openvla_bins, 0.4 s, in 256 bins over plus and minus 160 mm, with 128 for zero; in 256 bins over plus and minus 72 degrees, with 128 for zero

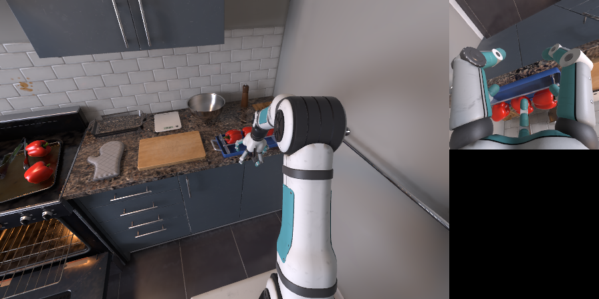R 124 23 961, -9 53 84, -49 -76 43, 106, tips 0 -61 146, 58 -19 147, 36 50 147, -36 49 146, -58 -19 147. Base. Head -16 41. Camera 1678, 0 -75 -66

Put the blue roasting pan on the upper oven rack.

168 101 183 130 136 144 172 128 128 128 128 128 128 128 128 128 128 128 128 128 128 128 128 128 128 128 128
